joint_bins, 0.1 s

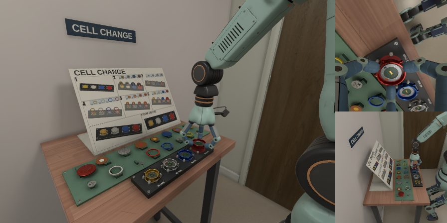R joints 8 -7 132 2 43 -129, 293 -39 895, 1 0 -100, -49 87 0, 45, tips 0 -31 133, 27 15 134, -27 15 134. Torso joints 155. Base. Camera 27 396 1179, 67 -67 -31, -70 -71 3

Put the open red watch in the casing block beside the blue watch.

128 129 129 128 125 126 55 128 128 128 128 128 128 128 128 128 128 128 128 128
